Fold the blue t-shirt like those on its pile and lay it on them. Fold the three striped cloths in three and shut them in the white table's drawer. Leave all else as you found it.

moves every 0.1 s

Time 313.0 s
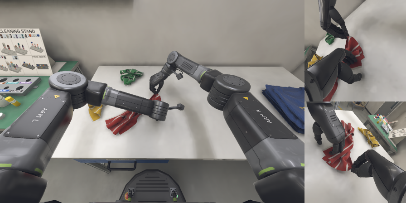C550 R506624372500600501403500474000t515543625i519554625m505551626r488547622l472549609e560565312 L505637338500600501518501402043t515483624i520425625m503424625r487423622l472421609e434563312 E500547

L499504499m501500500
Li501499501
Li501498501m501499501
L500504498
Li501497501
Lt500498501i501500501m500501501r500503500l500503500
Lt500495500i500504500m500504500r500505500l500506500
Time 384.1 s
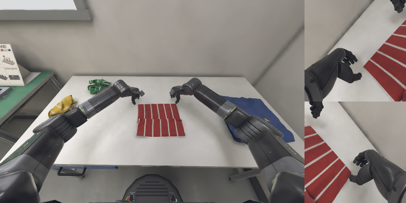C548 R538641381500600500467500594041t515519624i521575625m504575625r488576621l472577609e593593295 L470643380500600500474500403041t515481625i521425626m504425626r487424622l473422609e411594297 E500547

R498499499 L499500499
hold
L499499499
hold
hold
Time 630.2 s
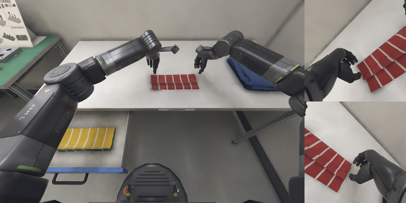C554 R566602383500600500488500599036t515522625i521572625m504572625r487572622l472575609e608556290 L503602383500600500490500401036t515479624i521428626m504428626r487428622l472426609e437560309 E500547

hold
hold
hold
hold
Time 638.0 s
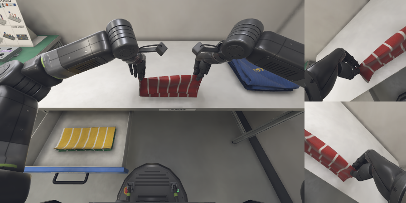C554 R549585346500600496489504599002t515533625i521550625m503549626r487547622l472549609e618547281 L486585345500600496489496401000t515465624i521451625m503450625r487453622l472451610e409554303 E500547

R479499469497499500500 L479500469
R479499468497499500500 L480499468498501500500
R480499468498499500500 L480499469497501500500
R480499469498499500500 L480500469497501500500
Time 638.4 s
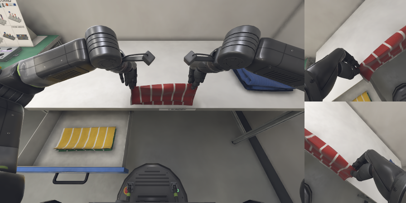C554 R541585332500600493487507599002t515533625i521550625m503549626r487547622l472549609e617547282 L477585332500600492488493401000t515465624i521451625m503450625r487453622l472451610e400555297 E500547

R480499469498499500500e493494507 L480500469498501500500e477498484
R480499469498499500500e491493508 L480499468498501500500
R480500469497499500500e491494509 L480499469497501500500
R480502472497499500500 L480502473497501501500
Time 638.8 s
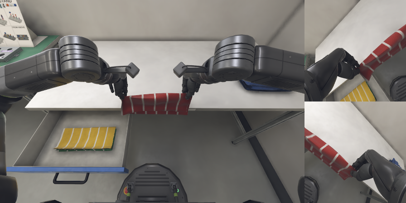C554 R532585320500599490486510598002t515533625i521550625m503549626r487547622l472549609e614545286 L469585319501599490487490401000t515465624i521451625m504450625r487453622l472451610e390555291 E500547

R481503476497499500500 L481503477497501500500
R481504478497499500500 L482504478497501500500
R482504478497499500500 L482504478497501500500
R482504478497499500500 L482504478497501500500
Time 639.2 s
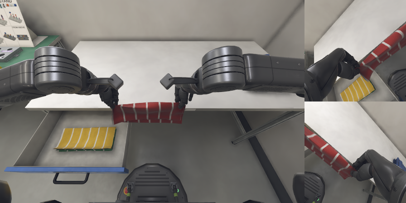C554 R524587310500599486485514598002t515533625i521550625m503549626r487547622l472549609e608544291 L461587310501599486486486402000t515465624i521451625m504450625r487453622l472451610e382556282 E500547

R483504479497499500500 L483504478497500500500
R486503482 L486503482498500500500
R490502487498500500500 L490502488498501500500
R495501493 L495501493
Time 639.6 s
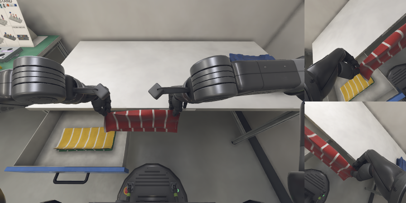C554 R519589304500598482484517597002t515532625i521550625m503549626r487547622l472549609e602544296 L456589304501599483485483403000t515465624i521451625m504450625r487453622l472451610e376556275 E500547

hold
hold
hold
hold
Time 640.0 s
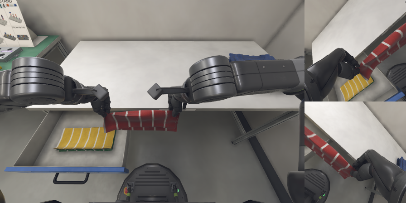C554 R519589304500598482484518597002t515532625i521550625m503549626r487547622l472549609e601544296 L455589303501598483485483403000t515465624i521451625m504450625r487453622l472451610e376556274 E500547

hold
hold
hold
hold
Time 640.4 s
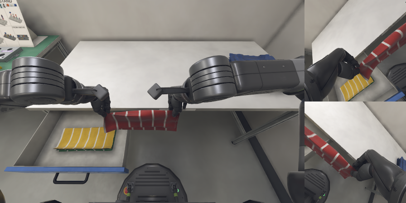C554 R519589304500598482484518597002t515532625i521550625m503549626r487547622l472549609e601544296 L456589303501598483485483403000t515465624i521451625m504450625r487453622l472451610e376556274 E500547

hold
hold
hold
hold
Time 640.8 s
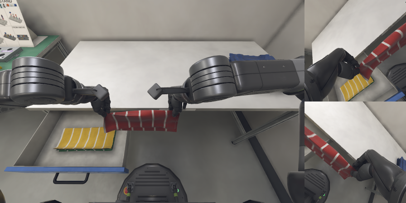C554 R519589304500598482484518597002t515532625i521550625m503549626r487547622l472549609e601544296 L456589303501598483485483403000t515465624i521451625m504450625r487453622l472451610e376556274 E500547

B500503500
B499510500
B497521500
B495531500
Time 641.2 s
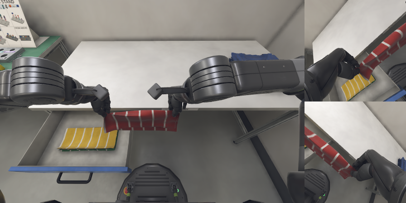C554 R518589304500598482484518597002t515532625i521550625m503549626r487547622l472549609e601544296 L455589303500598483485483403000t515465624i521451625m504450625r487453622l472451610e376556274 E500547

B494540500
L497499498 B493548500
B493554500
B492559501
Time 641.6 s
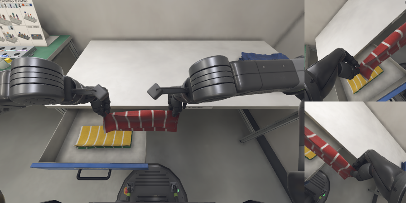C554 R519589304500598482484518597002t515532625i521550625m503549626r487547622l472549609e601544297 L455589303500598483485483403000t515465624i521451625m504450625r487453622l472451610e375556274 E500547

B492562501
B491564500
B491562500
B492560500
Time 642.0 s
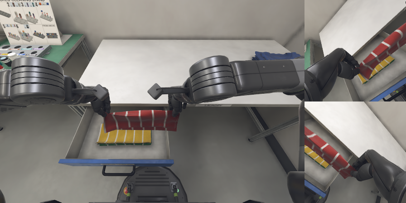C554 R519589304501598482484518597002t515532625i521550625m503549626r487547622l472549609e605544297 L456589303501598483485483403000t515465624i521451625m504450625r487453622l472451610e379556274 E500547

B493555501
B493549500
B494541500
B496533500
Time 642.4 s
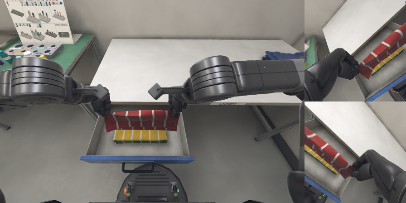C554 R519589304501598482484518597002t515532625i521550625m503549626r487547622l472549609e605544296 L456589303501598483485483403000t515465624i521451625m504450625r487453622l472451610e379556275 E500547

B497524500
B498513500
hold
hold
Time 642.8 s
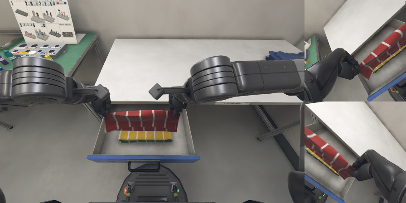C554 R520589304501598482484518597002t515532625i521550625m503549626r487547622l472549609e603544296 L456589303501598483485483403000t515465624i521451625m504450625r487453622l472451610e377556275 E500547

hold
hold
hold
hold
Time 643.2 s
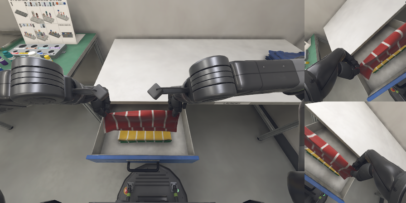C554 R519589304500598482484518597002t515532625i521550625m503549626r487547622l472549609e602544296 L456589303501598483485483403000t515465624i521451625m504450625r487453622l472451610e376556274 E500547

hold
hold
hold
hold
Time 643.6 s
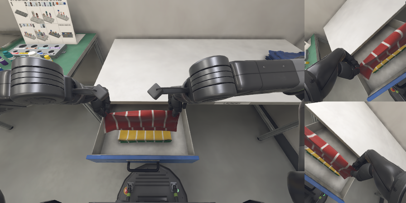C554 R519589304500598482484518597002t515532625i521550625m503549626r487547622l472549609e601544296 L455589303501598483485483403000t515465624i521451625m504450625r487453622l472451610e376556274 E500547

R500506499 L500506499
R501514499 L501513499
R501522499 L501522500
R502528500 L502528501
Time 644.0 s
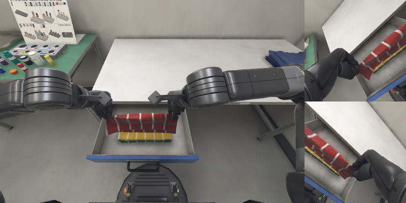C554 R519594304500598482484518597002t515532625i521550625m503549626r487547622l472549609e602548296 L456595303501598483485483403000t515465624i521451625m504450625r487453622l472451610e375559273 E500547

R502532500 L501531501
R501532500 L501531500
R501531500 L501531500
R501530500e502516498 L501531500
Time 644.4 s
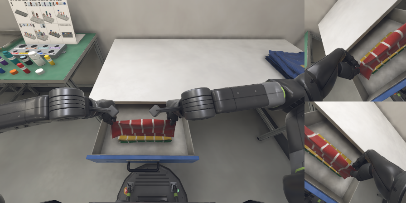C554 R519610304500598482484518597002t515532625i521550625m503549626r487547622l472549609e602557296 L456610304500598482485483403000t515465624i521451625m504450625r487453622l472451610e375566271 E500547

R501527500 L501527501
R501523502501501500500 L501522502500499501500
R501521502 L501520502
R501519503500501500500 L501519503501499500500
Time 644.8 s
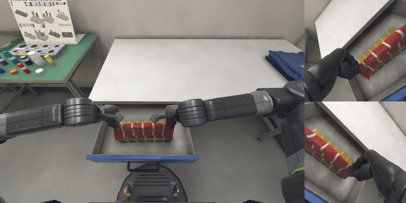C554 R519620305500598482485517597002t515532625i521550625m503549626r487547622l472549609e602563295 L456620305500598482486482403000t515465624i521451625m504450625r487453622l472451610e376571270 E500547

R501516506501501500500 L500516506
R500514509502501500500 L500514509502499500500e502503501
R500512511502501500500 L500513512
R500512512502501500500 L500511513502499500500
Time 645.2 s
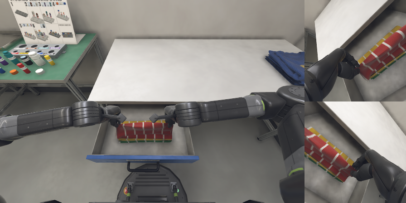C554 R519627310500599484486516598002t515532625i521550625m503549626r487547622l472549609e602567295 L456627310500599484487484402000t515465624i521451625m504450625r487453622l472451610e376573270 E500547

R501512512502501500500 L500511512502499500500
R501512512502501500500 L501511512503499500500
R500511512503500500500 L501512511
R500511512503500500500 L500512511502499500500
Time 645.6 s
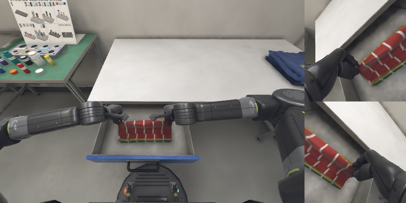C554 R519632315501599488487512598002t515533625i521550625m503549626r487547622l472549609e601570294 L456632315500599487488487402000t515465624i521451625m504450625r487453622l472451610e378576271 E500547

R500511511502501501500e498503500 L500511511503499500500
R501512509502501501500 L500511510503499500500
R500511509503501500500 L500511509503499500500
R500512509503501500500 L500511509503499501500
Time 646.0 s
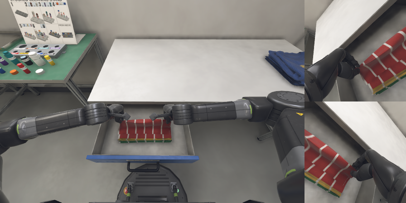C554 R519637319500600490488510599002t515533625i521550625m503549626r487547622l472549609e600572294 L456637319500600490489490401000t515465624i521451625m504450625r487453622l472451610e379578271 E500547

R500511508503501500500 L501511508503500500500
R501511506503501500500 L501511506503500500500
R501510505503500500500 L500510505503500500500
R501510504503500500500 L500510504503500500500
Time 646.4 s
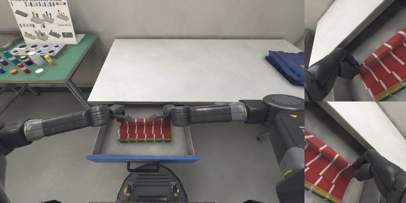C554 R519642323500600494489506599002t515533625i521550625m503549626r487547622l472549609e600575294 L456642323500600494490494401000t515465624i521451625m504450625r487453622l472451610e380581271 E500547

R500508503 L500508503
R500506502502500500500 L501506502502500500500
R500502501
hold
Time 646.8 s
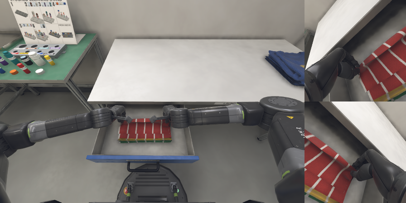C554 R519645324500600497489503599002t515533625i521550625m503549626r487547622l472549609e599577293 L456645324500600497489497401000t515465624i521451625m504450625r487453622l472451610e381583271 E500547

hold
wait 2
Rt501507498i499500500m500501499r500506500l499505501 L500499500t500497499i499499500m500497500r500495501l499495500
R501499500t501499499i500512501m500512500r500513500l498515501 Lt500505500i500489501m500488501r500487501l498487501
Rt501493500i500517501m501515500r499520500l498519500 Lt500510500i500487500m500483501r500480500l500481500
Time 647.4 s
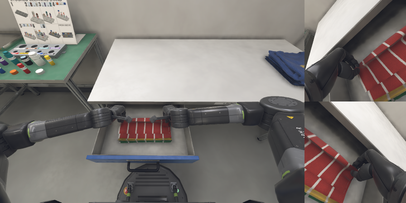C554 R519645324500600497489503599004t515534624i521553626m503553626r487553622l471555610e599577293 L456645324500600497490497401003t515465624i521448625m503446625r487447623l471445610e381583271 E500547

Rt500490500i500517499m501516499r500516500l500513500 Li500484500m501485500
Rt500493500i500510499l501507499 Li500489500r500490499l501493499
Ri500504499l502504499 Lt500503500m500497500l501495499
Rr501501500
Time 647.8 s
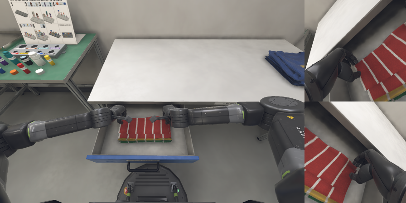C554 R519645324500600497489503599029t515525624i521569625m504568625r487569622l472570609e599577293 L456645324500600497490497401028t515474624i521432625m504431625r487431622l472431609e381583271 E500547

hold
R500499500 L500499500
hold
R500499500 L500499501
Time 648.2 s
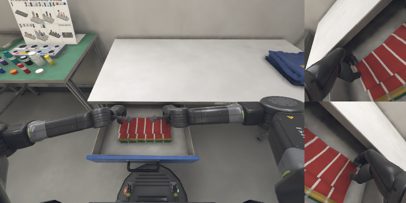C554 R519645325500600497489503599029t515524624i521569625m504569625r488569622l473571609e599577293 L456645324500600497490497401029t515475624i521431625m504431626r487430622l473428609e381583271 E500547

R500499501
L501499501
R500499501 L501498501
R501498501 L501497501
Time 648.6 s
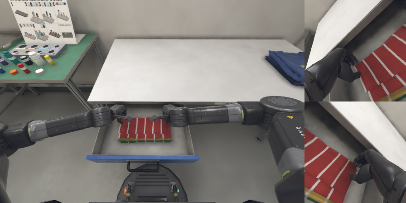C554 R519645325500600497489503599029t515524624i521569625m504569625r488569622l473571609e599577294 L456645325500600497490497401029t515475624i521431625m504431626r487430622l473428609e381583271 E500547

R501496501 L500496501
R500495501e500494503 L500495501
R500493501 L500494500
R500489500 L500489500
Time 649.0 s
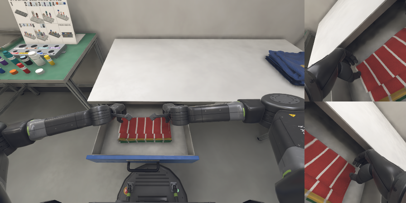C554 R519643326500600497489503599029t515524624i521569625m504569625r488569622l473571609e599575294 L456643326500600497489497401029t515475624i521431625m504431626r487430622l473428609e381582271 E500547

R501484499501500500500 L500483499e498491503
R501480498 L500480498501500500500e497490502
R501477498 L500478498e497490502
R502471496 L499471496
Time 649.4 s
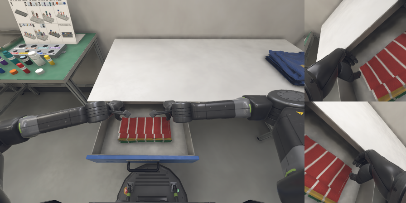C554 R520634325500600498489502599029t515524624i521569625m504569625r488569622l473571609e600571295 L456634325500600498490498401029t515475624i521431625m504431626r487430622l473428609e380578272 E500547

R503465494 L498464494
R503461492499500500500 L497461492499500500500
R503461492498500500500e505477501 L497461492498500500500
R504461493e505475500 L497461493
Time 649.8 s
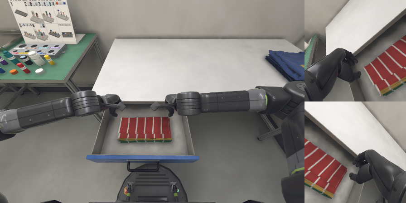C554 R521618323500600496489504599029t515524624i521569625m504569625r488569622l473571609e603563295 L454618322500600496490497401029t515475624i521431625m504431626r487430622l473428609e377572272 E500547

R504462493499500500500e505477499 L498462493499500501500
R503469494 L499469494499500501500
R502478495499500500500 L499478495
R501488497 L499488497499500500500
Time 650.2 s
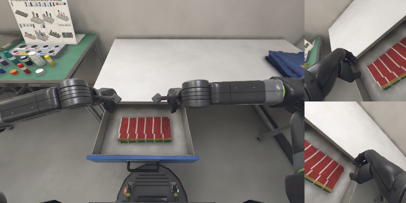C554 R522607321500600495489505599029t515524624i521569625m504569625r488569622l473571609e604556295 L454607320500600495490495401029t515475624i521431625m504431626r487430622l473428609e376566273 E500547

hold
L500498500
hold
hold
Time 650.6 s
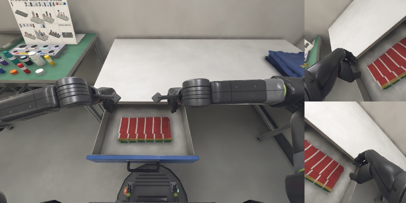C554 R522607321500600495489505599029t515524624i521569625m504569625r488569622l473571609e604555295 L454606320500600495490495401029t515475624i521431625m504431626r487430622l473428609e376566273 E500547

B493496500
B482488500
R502498497500500500500 B470480500
B461474500
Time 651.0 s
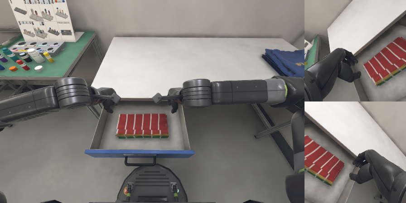C554 R522607319500600495489505599029t515524624i521569625m504569625r488569622l473571609e604555295 L454607319500600495490495401029t515475624i521431625m504431626r487430622l473428609e376565274 E500547

B454469499
R501499499 B451467499
B452468500
B456472500
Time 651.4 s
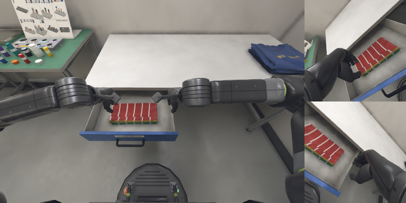C554 R522606321500600495489505599029t515524624i521569625m504569625r488569622l473571609e604555295 L453606320500600495490495401029t515475624i521431625m504431626r487430622l473428609e376566273 E500547

B464477500
B475483499
B487491500
hold
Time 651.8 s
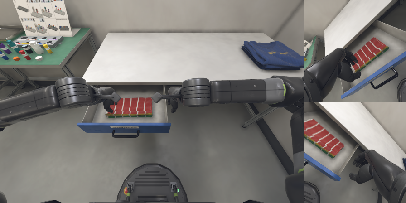C553 R521606321500600495489505599029t515524624i521569625m504569625r488569622l473571609e603555296 L453606321499600495490495401029t515475624i521431625m504431626r487430622l473428609e375566274 E500547

hold
hold
hold
hold
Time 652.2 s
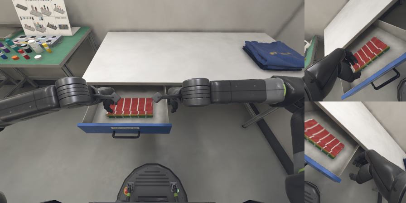C554 R522607321500600495489505599029t515524624i521569625m504569625r488569622l473571609e604555294 L454607320500600495490495401029t515475624i521431625m504431626r487430622l473428609e376566273 E500547

L506500499503499500500t500503500i500496500m500496500r500497500l500497500
L511502502507497500500t500506500i500494500m500494500r500494500l500494500
L518504505511496500500
L523505506514494500500
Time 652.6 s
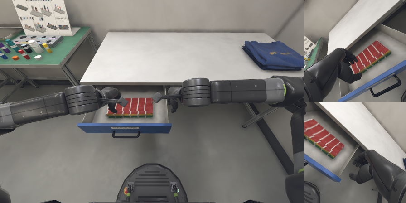C554 R522607321500600495489505599029t515524624i521569625m504569625r488569622l473571609e604555295 L459608323500600507494507400040t515481624i521425625m504425626r487425622l473423609e379569276 E500547

L525506505516494500500
L525506505516494500500
L525505506516494500500
L525506505516494500500e532519520
